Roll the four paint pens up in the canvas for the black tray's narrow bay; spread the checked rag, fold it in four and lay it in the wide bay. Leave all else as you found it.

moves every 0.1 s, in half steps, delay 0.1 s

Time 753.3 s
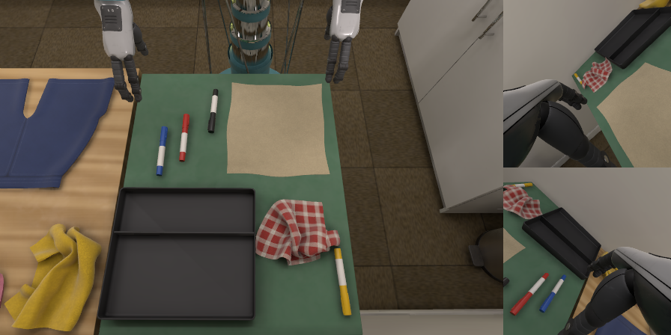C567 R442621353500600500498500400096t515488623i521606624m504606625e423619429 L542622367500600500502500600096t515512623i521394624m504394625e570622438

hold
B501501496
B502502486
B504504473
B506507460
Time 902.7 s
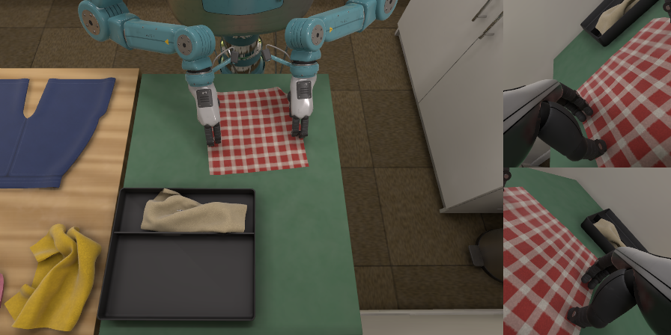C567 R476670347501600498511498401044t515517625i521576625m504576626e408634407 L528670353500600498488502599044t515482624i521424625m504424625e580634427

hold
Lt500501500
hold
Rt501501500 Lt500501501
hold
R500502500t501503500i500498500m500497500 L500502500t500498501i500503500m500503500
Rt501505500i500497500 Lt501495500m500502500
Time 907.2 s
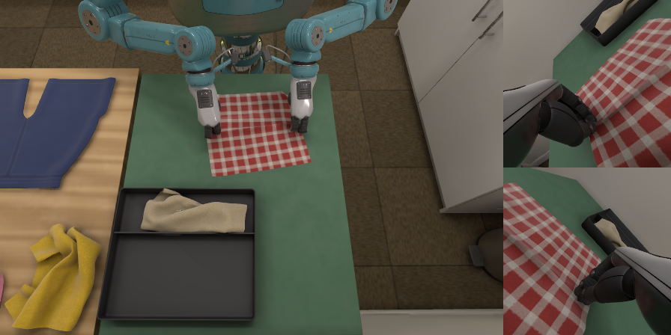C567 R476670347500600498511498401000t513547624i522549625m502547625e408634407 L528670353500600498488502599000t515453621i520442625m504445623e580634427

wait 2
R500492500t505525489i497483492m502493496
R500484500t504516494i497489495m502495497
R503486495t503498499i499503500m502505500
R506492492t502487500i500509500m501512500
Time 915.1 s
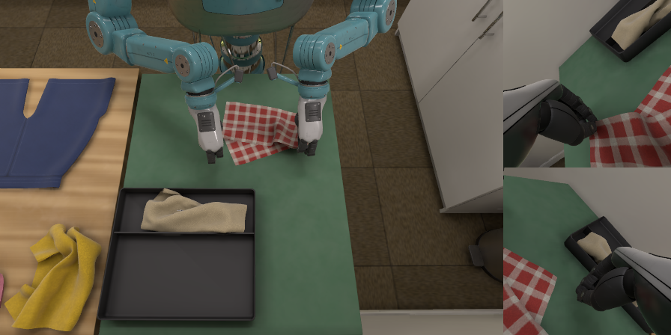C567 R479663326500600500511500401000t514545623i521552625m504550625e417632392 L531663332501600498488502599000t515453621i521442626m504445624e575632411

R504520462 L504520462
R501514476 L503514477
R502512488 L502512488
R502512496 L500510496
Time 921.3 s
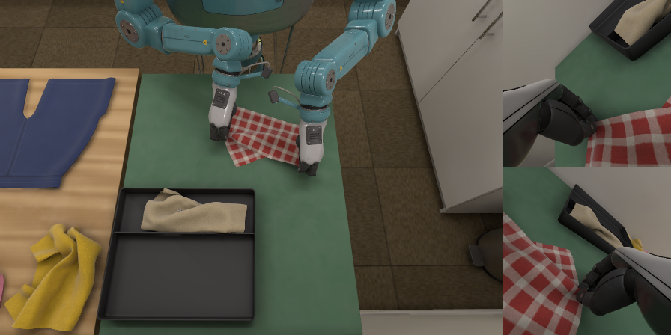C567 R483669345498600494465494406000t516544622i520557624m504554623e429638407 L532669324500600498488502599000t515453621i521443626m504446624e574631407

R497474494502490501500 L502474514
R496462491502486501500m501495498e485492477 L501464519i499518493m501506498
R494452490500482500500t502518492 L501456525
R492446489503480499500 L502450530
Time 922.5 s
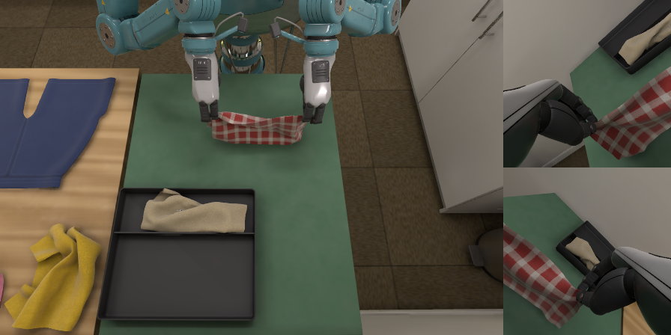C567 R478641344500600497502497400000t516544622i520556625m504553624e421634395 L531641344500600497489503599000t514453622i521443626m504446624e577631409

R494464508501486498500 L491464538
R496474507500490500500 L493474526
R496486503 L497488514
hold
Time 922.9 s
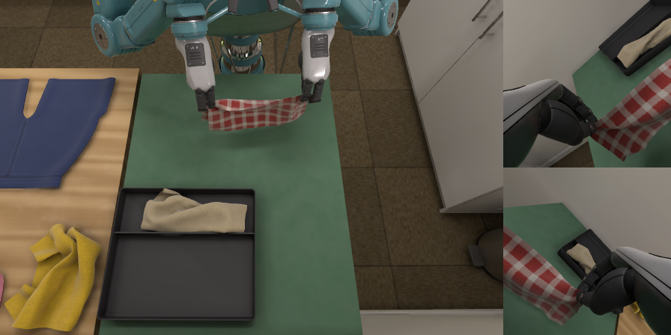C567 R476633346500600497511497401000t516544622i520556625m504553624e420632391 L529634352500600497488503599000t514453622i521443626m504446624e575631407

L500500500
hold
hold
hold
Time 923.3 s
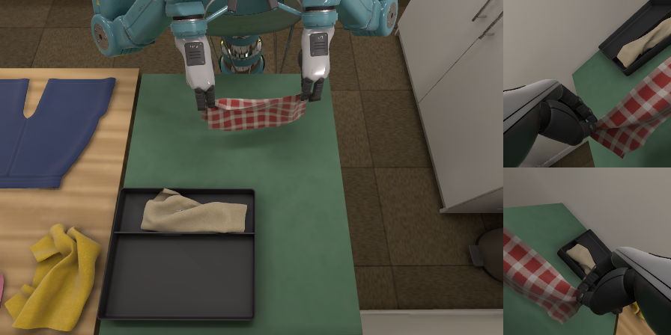C567 R476633346500600498511498401000t516544622i520556625m504553624e420632391 L529634352500600498488502599000t514453622i521443626m504446624e575631407

hold
hold
hold
hold
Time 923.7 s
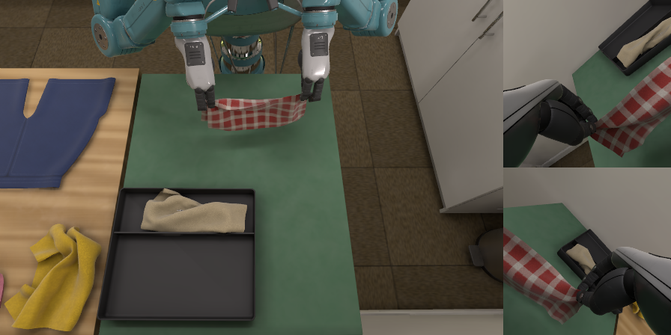C567 R476633346500600498511498401000t516544622i520556625m504553624e420632391 L529634352500600498488502599000t514453622i521443626m504446624e575631407

hold
hold
hold
hold
R499506506 L499506506
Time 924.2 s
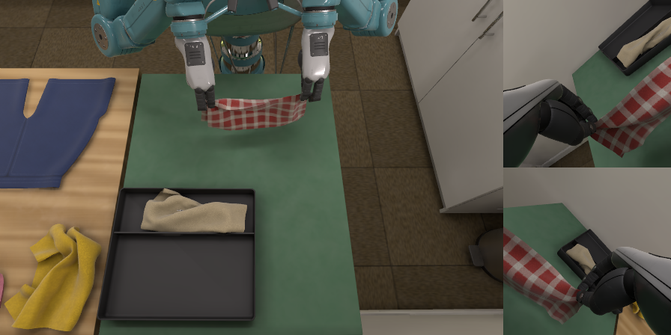C567 R476633346500600498511498401000t516544622i520556625m504553624e420632391 L529634352500600498488502599000t514453622i521443626m504446624e575631407

R500514513 L498514512
R499524520 L496524521
R497530523 L497532523
R498534517 L499534515
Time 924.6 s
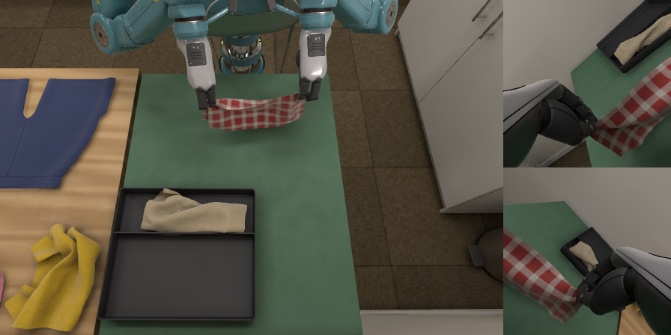C567 R476637349500600498511498401000t516544622i520556625m504553624e419633394 L528637355500600498488502599000t514453622i521443626m504446624e576632410

R501534503 L501532503
R501530480 L503530481
R504528462 L504530462
R504532448 L504532448
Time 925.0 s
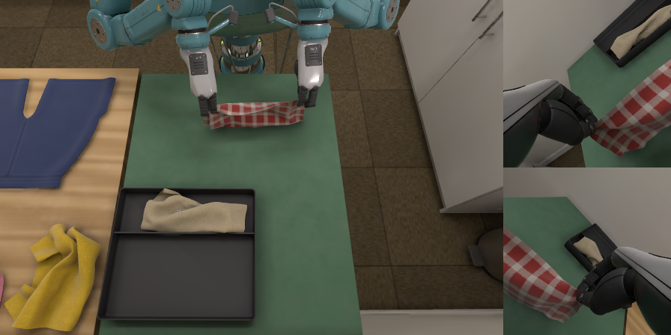C567 R476644348500600498511498401000t516544622i520556625m504553624e415634398 L529644353501600498488502599000t514453622i521443626m504446624e578633416

R505536442 L505536442e506492485
R506544440 L508542441e506492485
R506550440 L508550441
R506554440 L506554440
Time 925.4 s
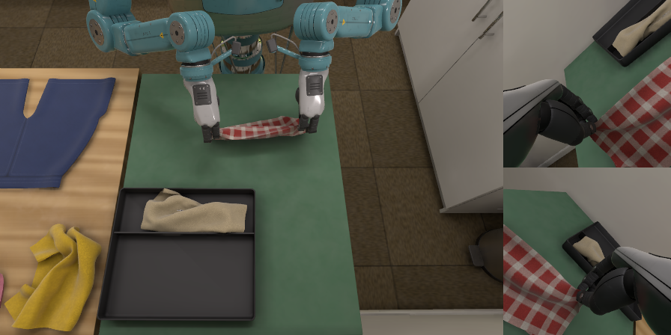C567 R477653335500600498511498401000t516544622i520556625m504553624e416633395 L530653341501600498488502599000t514453622i521443626m504446624e578632413

R507554443 L506554440
R508548446 L506548445
R506538449 L505538451
R503528459e507492479 L503528459
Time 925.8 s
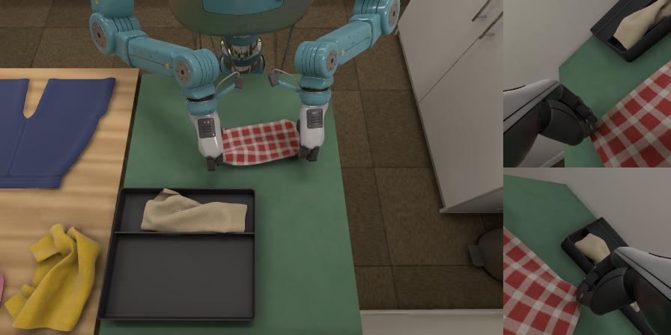C567 R479664323500600498511498401000t516544622i520556625m504553624e419632392 L532664329501600498488502599000t514453622i521443626m504446624e576631409

R502520470 L503522468
R502516483 L503516481
R504512493 L501512494
R501508498
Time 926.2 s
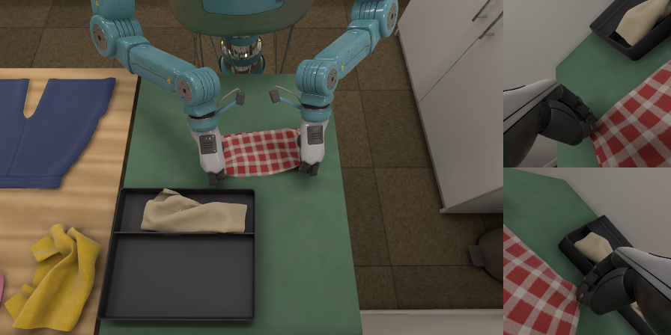C567 R479668317500600498511498401000t516544622i520556625m504553624e420631389 L532668323500600498488502599000t514453622i521443626m504446624e574631406

hold
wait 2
Rt502516493i500487494m501496498 Lt503485493i499515493m500504497
Rt501503498i501496498m500503500 Lt502498499i500506497m500498500
Rt500489502i501506500m500510501 L500502500t501514502i500495499m500490501
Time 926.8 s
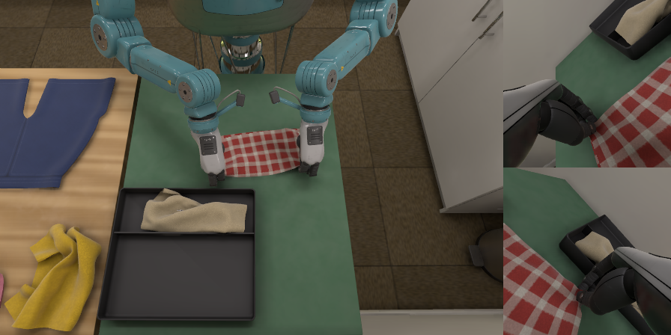C567 R480669317500600498511498401000t516544622i520556625m504553624e420631389 L532669323500600498488502599000t514453622i521443626m504446624e574631406

Rt499483502i501510500m500512501 Lt501520503i500491500m500488501
Rt499482503i500511501m500512502 L500500500t501522503i500490500m501489501
Rt499490501i500506501m500506501 Lt500512502i500493501m500495501
Lt500504500i500498500m500499500
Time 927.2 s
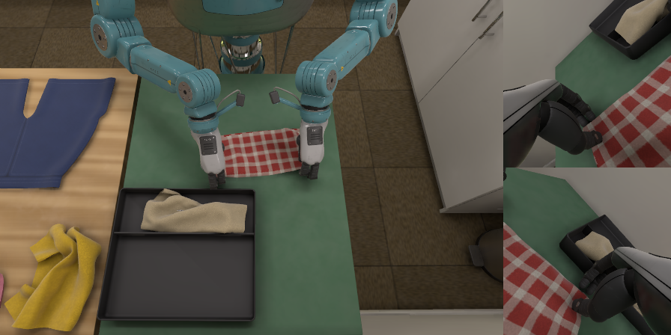C567 R480669317500600498511498401022t515528624i521566625m504565625e420631389 L532669323500600498488502599023t515472624i521434625m504434625e574631406

Lt500499500
hold
Rm500502500
R500494500 L500494500
R500482500 L500482500
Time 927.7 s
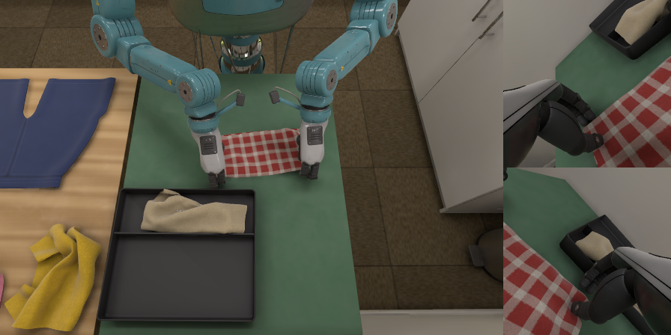C567 R480669317500600497511497401024t515527624i521567626m504566625e420631389 L532669323500600498488502599024t515473625i521433625m504434625e574631406

R500468500 L500468500
R500454500t500501500m500499500 L500454500
R490446506502484501500t500494500i500506500m500505500 L510450507500512500500t500506500i500495500m500494500
R471446517502454501500t500489500i500512500m500511500 L526458520502534501500i500494500e562476503
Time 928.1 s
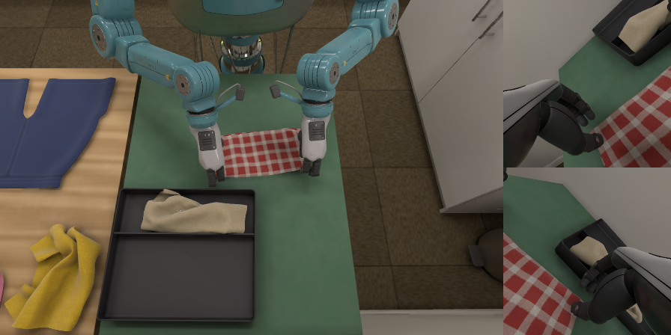C567 R480662317500600497511497401025t515527624i521567626m504568625e420630388 L532662323500600498488502599024t515473625i521433625m504434625e575630405

R457448527502434501500t500486500i500514500m500513500 L538466531503548499500i500495500
R456450533502426501500 L541468535503552499500
R462450539502426501500 L541470537502554501500
R470448545503426499500 L541474539502554501500
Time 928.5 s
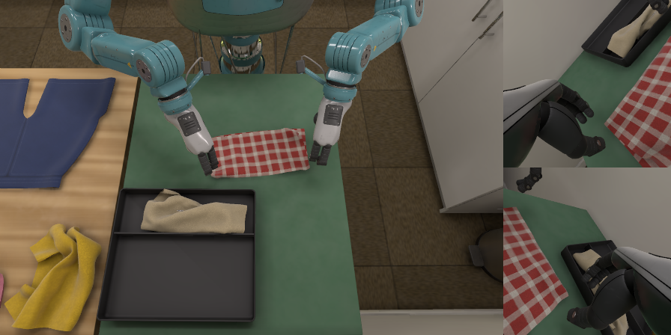C567 R472651322500600498551498414050t515515624i521580626m504580625e403623386 L539654329500600499519501598036t515478625i521428625m504428625e590624407

R477454544504434500500m500501500 L536480539502548501500
R484466535503448499500 L527486530502536501500
R491480522503468499500 L518492518502522501500
R495490509502486501500 L507498508502510501500
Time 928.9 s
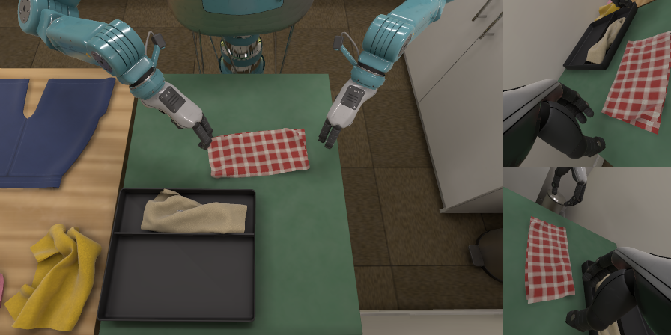C567 R467642331500600499585499447054t515512624i521581626m504581625e391614384 L546649337500600499551501586036t515478625i521428625m504428625e604615413

R499498502
hold
L500500500
hold
B500500501
B500499508
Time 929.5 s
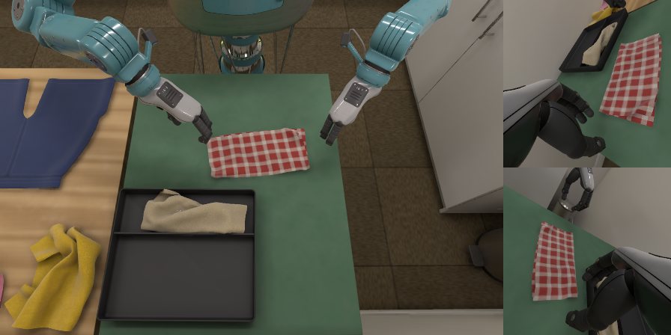C567 R466640332500600500588500453054t515512624i521581626m504581625e390613384 L547649338500600500555500584036t515478625i521428625m504428625e605614413

B501497521
B503495537
R500500500 B504493550
B504491559
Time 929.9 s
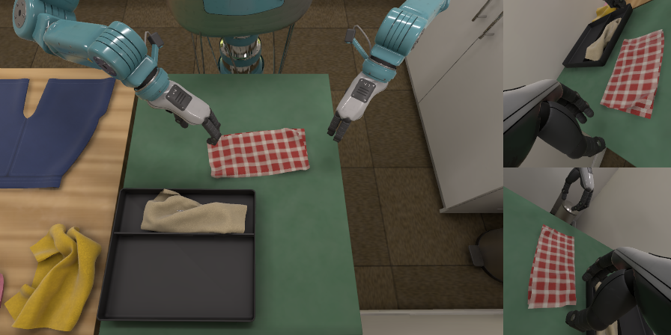C567 R472640331500600500591500458054t515512624i521581626m504581625e393613377 L553649341500600500549500587036t515478625i521428625m504428625e606614420

B504490565
B504489569
B504490568
B504491563
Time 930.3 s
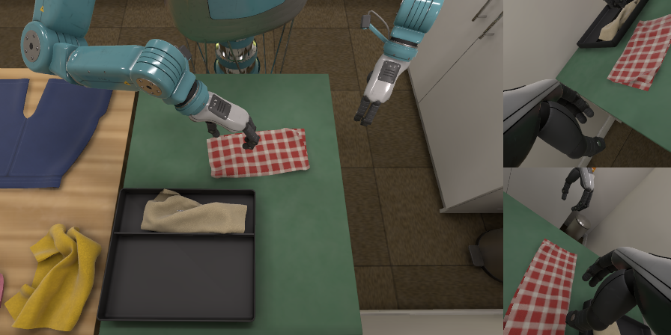C567 R492640327500600500597500477054t515512624i521581626m504581625e405613356 L569649353500600500531500595036t515478625i521428625m504428625e605614441

B504492555
B503493545
B502495532
B501498517
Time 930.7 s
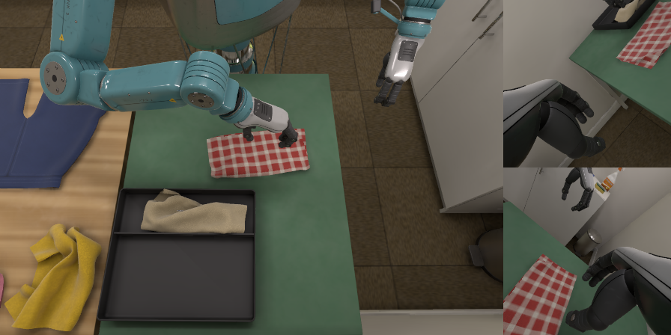C567 R510640327500600500600500496054t515512624i521581626m504581625e420613339 L581649367500600500513501599036t515478625i521428625m504428625e600614461

hold
hold
hold
hold
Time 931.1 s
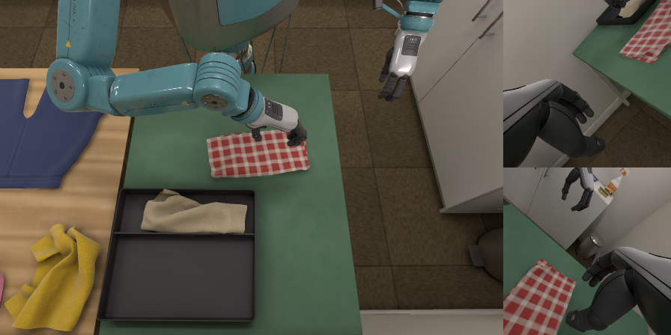C567 R512640327500600500600500497054t515512624i521581626m504581625e421613338 L582649368500600500511500599036t515478625i521428625m504428625e600614462

hold
R500502500 L500502500
R500512500e499508497 L500512500e503510499
R500530500e497522492 L500530500e505528498
R501544498502500501500e497536489 L500544500502500501500e505542498
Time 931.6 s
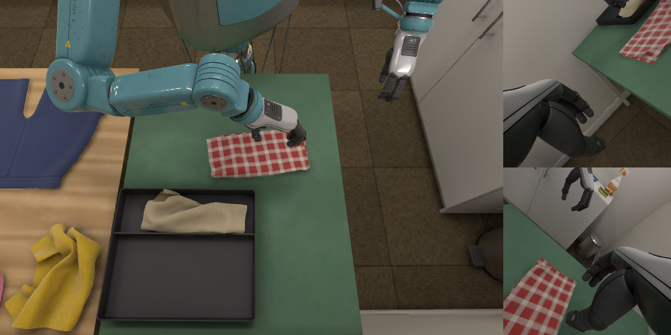C567 R512641327500600500600500497054t515512624i521581626m504581625e421613338 L582650368500600500511500599036t515478625i521428625m504428625e600615462

R501550498e497540489 L501550498e505544498
R500548500e496540491 L500548500e506542501
R500540500e497538489 L500540500e506540501
R500524500498500499500e498532486 L500526500498500499500e510536498
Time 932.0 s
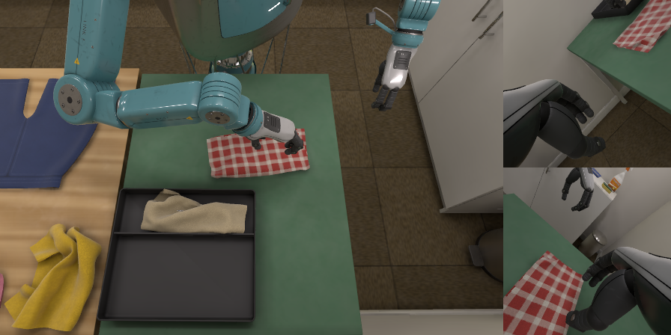C567 R512652327499600501600501497054t515512624i521581626m504581625e420622336 L582661368499600500511500599036t515478625i521428625m504428625e601624462

Re497514489 L500508500
hold
hold
L500502500
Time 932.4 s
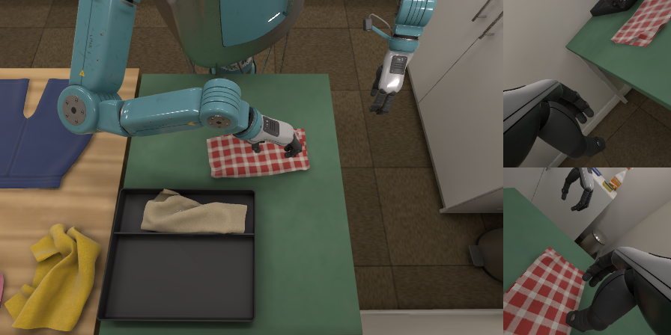C567 R512655327500600500600500497054t515512624i521581626m504581625e420625334 L582663368500600499511501599036t515478625i521428625m504428625e603628461

hold
R496502503500498500500
R486510513500494500500
R476524524501488498500
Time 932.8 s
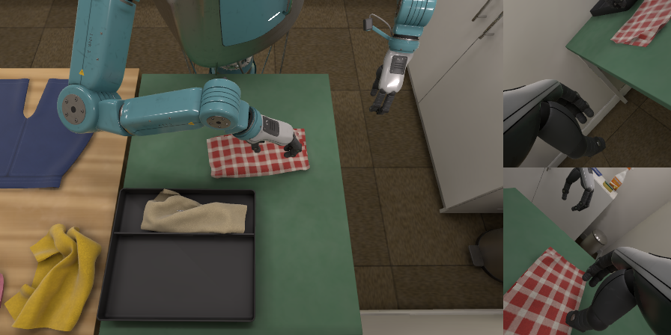C567 R512655327500600500600500498054t515512624i521581626m504581625e419625334 L582664368500600500511500599036t515478625i521428625m504428625e602628461

R469544529501482498500
R471556525501480498500
R484552514500488500500
R495540504500496500500
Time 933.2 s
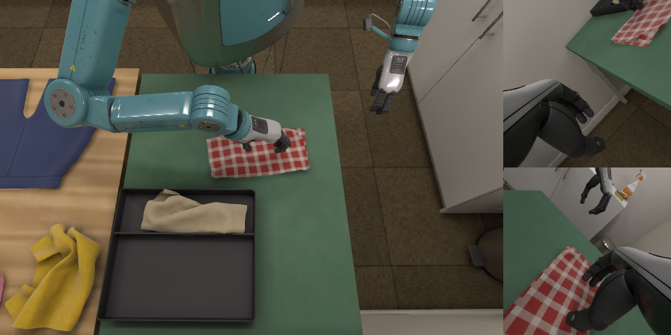C567 R506663332501600500600499510054t515512624i521581626m504581625e412625338 L582664368500600500511500599036t515478625i521428625m504428625e602628461

R500528500
R500520500
hold
hold
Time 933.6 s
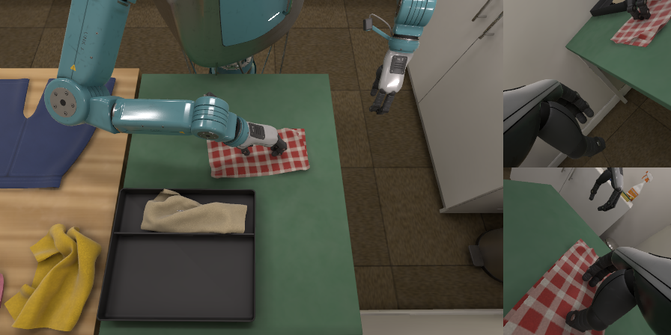C567 R506670333501600500599499511054t515512624i521581626m504581625e411627340 L582664368500600500511500599036t515478625i521428625m504428625e602628461

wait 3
R500502500t501503500i500497499m500497500
Rt501506500m500498500
Rt501516498i500491499m500495499
Rt502526495i500485498m500492498
Rt502527494i500484497m500490498
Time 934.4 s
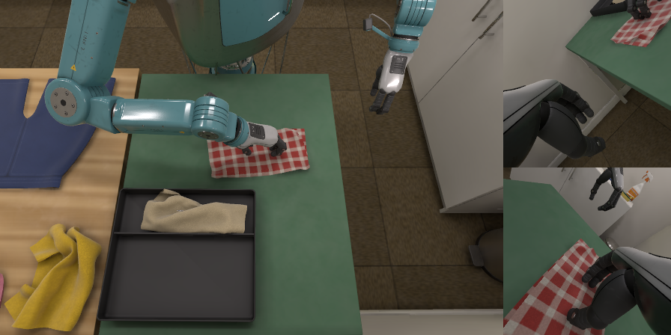C567 R506670333501600500599499511042t515520624i521575625m504578625e411627340 L582664368500600500511500599036t515478625i521428625m504428625e602628461

Rt502520495i500486498m500490499
Rt501510498m500492500
Rt500507499i500492499m500493500
Rt500503500m500494499
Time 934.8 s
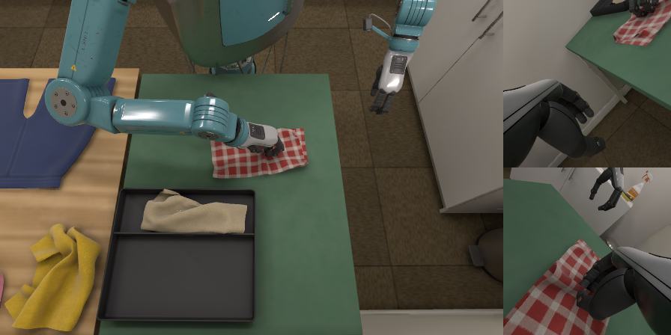C567 R506670333501600500599499511005t517543619i521559622m504567624e411627340 L582664368500600500511500599036t515478625i521428625m504428625e602628461

Rt500507498i499493498m500493499
Rt500508498i499492498m500494499
Rt500509497i499491497m500495499
Rt501510497i500489497m500496500
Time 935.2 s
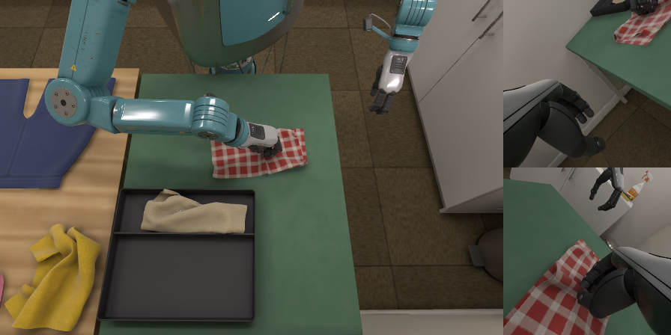C567 R506670333501600500599499511000t517545620i520558623m504559623e411627340 L582664368500600500511500599036t515478625i521428625m504428625e602628461

Rt501511495i500488496m500495499
hold
Rt501512495i499487495m500496499
Rt501513495
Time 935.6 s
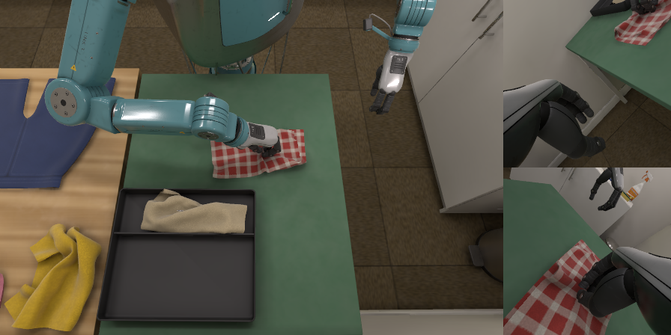C567 R506670333501600500599499511000t517545620i521558624m504556622e411627340 L582664368500600500511500599036t515478625i521428625m504428625e602628461

Rm500497499
Ri500486495
Rt501513494i500485495m501497499
Rt501514494
Ri499485494m500497499
Rm500496499
Rt501515493i499485494
Rt501513494i499486494m500497499
Rt500504499i499492498m500500501
Rt499490502i499503500m500508502
R502502501t498485503i499506500m500510502
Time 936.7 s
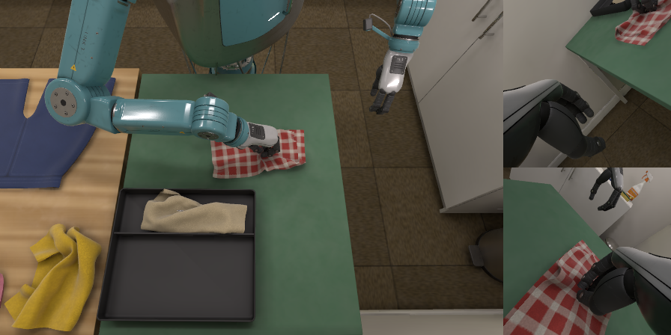C567 R506670333501600500599499511000t517545621i522557625m504554623e411627340 L582664368500600500511500599036t515478625i521428625m504428625e602628461

Rt499484503i499507500m500510502
R504500500t499485502i500513501m500510501
R504502500t500490501i500509501m500507501
R504502500t500486500i500510500m500511500
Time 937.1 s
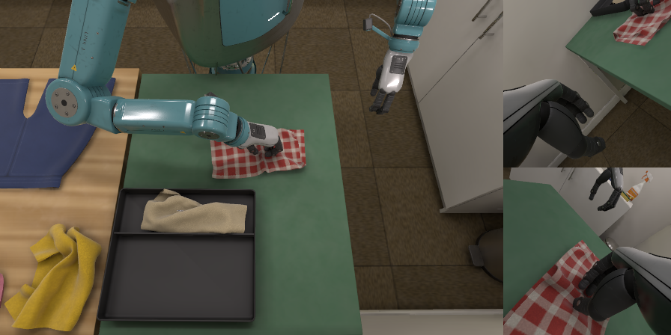C567 R506670333501600500599499511018t515531624i521564625m504564625e412627340 L582664368500600500511500599036t515478625i521428625m504428625e602628461

Rt500490500i500502500m500506500
R503502499t500485500i500507500m500511500
R503498499t500485500i500508500m500511500
R502492501t500486500i500509500m500511500
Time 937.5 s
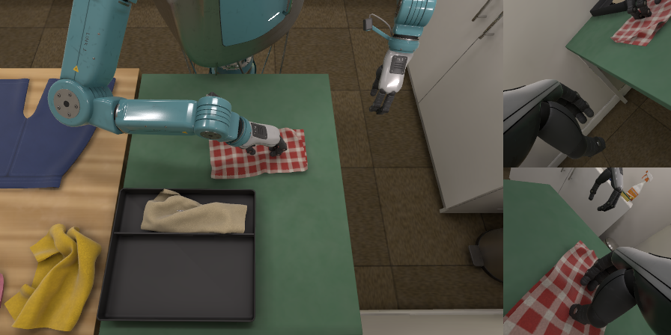C567 R507670333501600500599499511036t515521624i521571625m504573625e413627339 L582664368500600500511500599036t515478625i521428625m504428625e602628461

R497488501t500493500
R492486498t500500501i500504500m500502500
R492488498t500503500i500502500m500499500
Rt500504500m500498500
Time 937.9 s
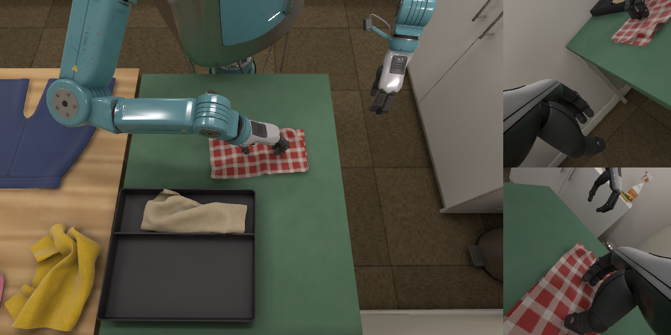C567 R506668333501600500599499511058t515508624i521580625m504584625e412627339 L582664368500600500511500599036t515478625i521428625m504428625e602628461

hold
hold
hold
R497508492t500498500i500502500m500502500
R497514485
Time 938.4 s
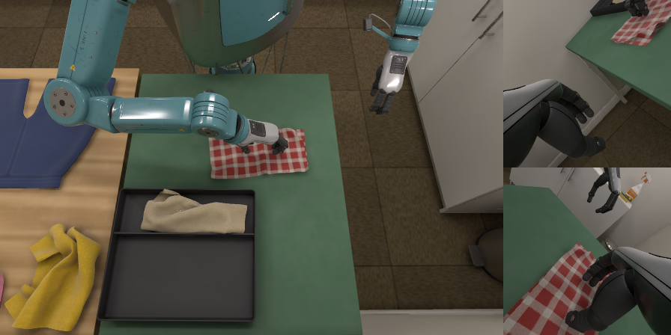C567 R506667333501600500599499511055t515512624i521581625m504582625e412626339 L582664368500600500511500599036t515478625i521428625m504428625e602628461

R498516487
R500514496
R500510500
R500506500
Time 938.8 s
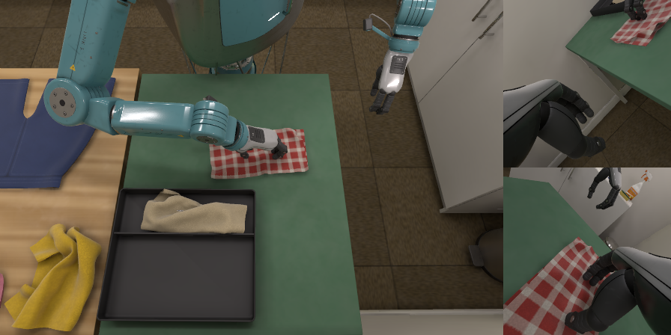C567 R506670331501600500599499511058t515510624i521583625m504583625e412626339 L582664368500600500511500599036t515478625i521428625m504428625e602628461

Rt500504500i500497500m500498500
Rt500508500i500495500
Rt501523498i500486499m500494500
Rt503535493i499479497m500489498
Rt503536490i499478495m500487497 L500500500
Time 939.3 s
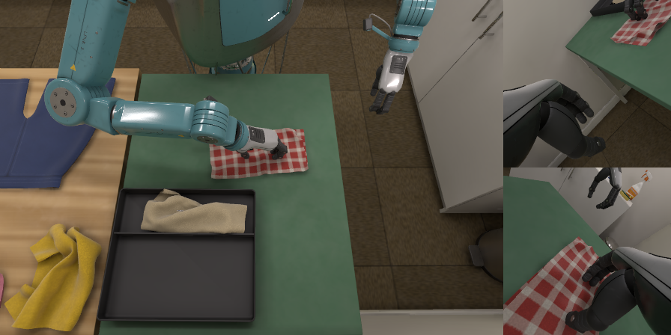C567 R506670331501600500599499511043t515519624i521574625m504580625e412626339 L582664368500600500511500599036t515478625i521428625m504428625e602628461

Rt502525492i500483496m500487498
Rt500507499i500492499m500491500
Rt499496503i500498501m500496501
Rt499494503i500500501m500499501
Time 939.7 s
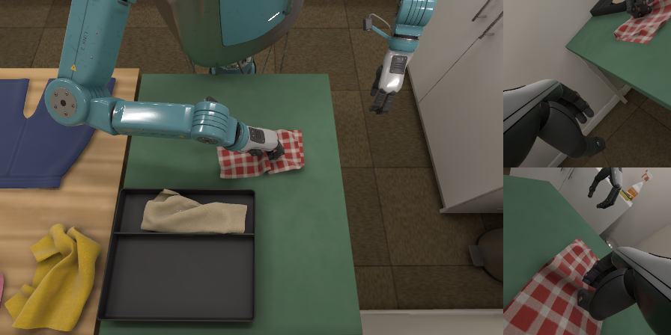C567 R506670331501600500599499511004t517544618i521560622m504567623e412627339 L582664368500600500511500599036t515478625i521428625m504428625e602628462

Rt499489503i500505501m500503501
Rt499483504i501510502m500505502
Rt499483504i501512502m500506502
Rt499486503i501511502m500506502
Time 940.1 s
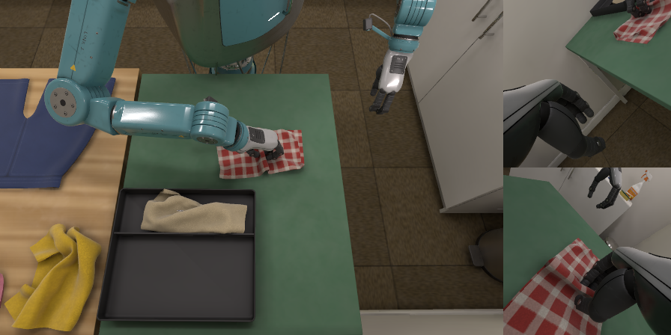C567 R506670331501600500599499511015t516534622i521562623m504567624e412626339 L582664368500600500511500599036t515478625i521428625m504428625e602628462

Rt500488502i500509501m500505501
Rt500489501i500506501m500504501
Rt500490501m500503501
Rt500499500i500497500m500497500
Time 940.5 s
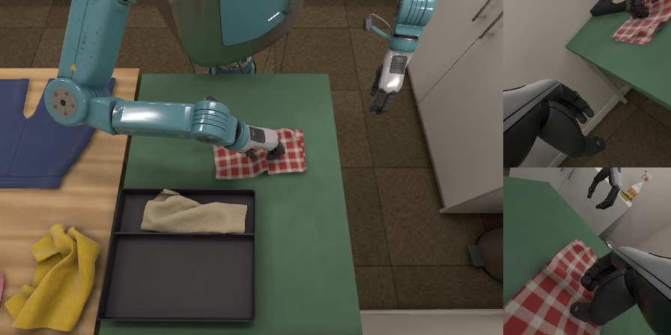C567 R506670331501600500599499511034t515524624i521574625m504572625e412626339 L582664368500600500511500599036t515478625i521428625m504428625e602628462

Rt500503500i500495500m500496500
Rt500501500i500497500m500499500
Rt501512498i500493499m500496499
Rt502525493i499485496m500492497
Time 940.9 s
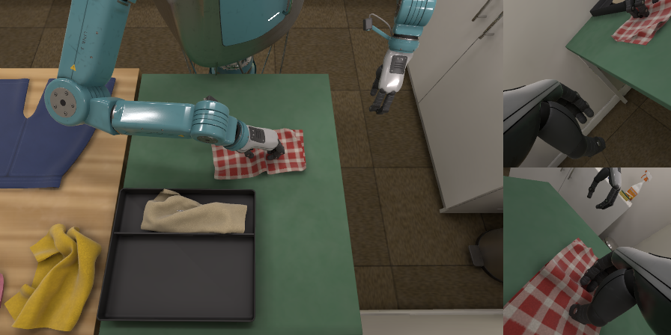C567 R506670331501600500599499511033t515522624i521571626m504570625e412626339 L582664368500600500511500599036t515478625i521428625m504428625e602628462

Rt504536487i499478493m500488496
Rt503526490m500490497
Rt501508497i500493498m500495499
Rt500501501i500496500m500499501
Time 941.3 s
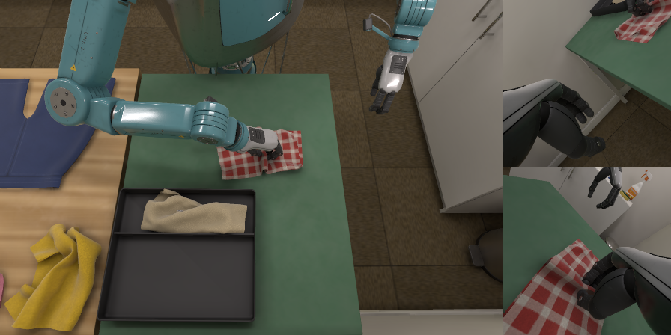C567 R506670331501600500599499511001t517544619i521559623m504561622e412627339 L582664368500600500511500599036t515478625i521428625m504428625e602628462

Rt499497502i500498500
Rt499495503i500499501
Rt499495502i500500501m500500501
Rt499495502i500501501
Rt499496502i500502501
